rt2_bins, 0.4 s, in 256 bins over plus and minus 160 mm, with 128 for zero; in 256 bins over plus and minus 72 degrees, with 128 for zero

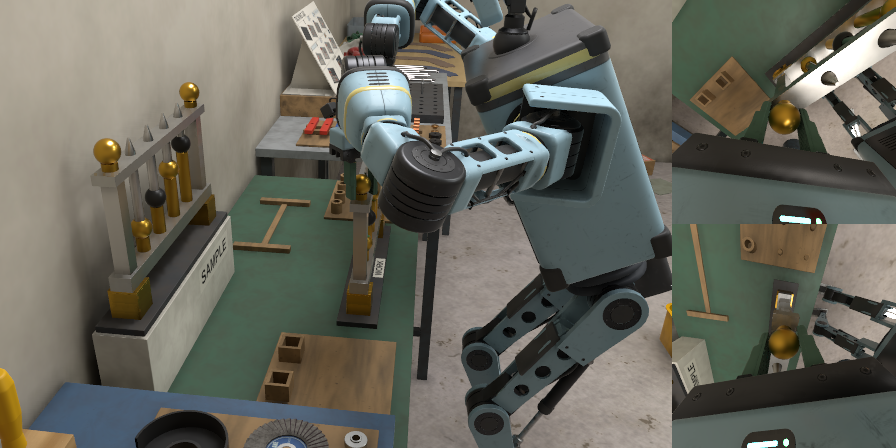R 377 -103 266, 0 0 -100, -92 -39 0, 36. L 375 237 264, 0 -1 -100, -77 -64 1, 36. Base. Camera 264 1311 718, 13 -89 -44, -99 -15 0

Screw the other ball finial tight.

0 128 128 128 128 128 125 255 128 128 128 128 128 125 194 128 128 128
